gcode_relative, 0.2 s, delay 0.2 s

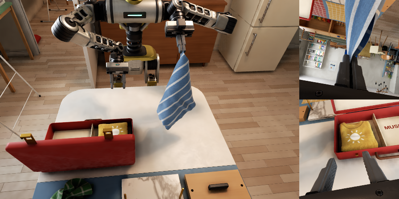R 377 -104 192, 82 -1 -57, 5 -100 8, 49. L 481 165 449, 88 0 -48, 0 100 0, 2. Base. Camera 1170 -54 841, -72 10 -68, 11 99 3

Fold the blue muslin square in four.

T1 G91 G1 X-4.0 Y13.1 Z-0.3 A0.9 B-1.6 C1.0 S52.8
T2 G91 G1 X0.9 Y-2.3 Z0.0 A0.0 B0.0 C1.5 S3.2
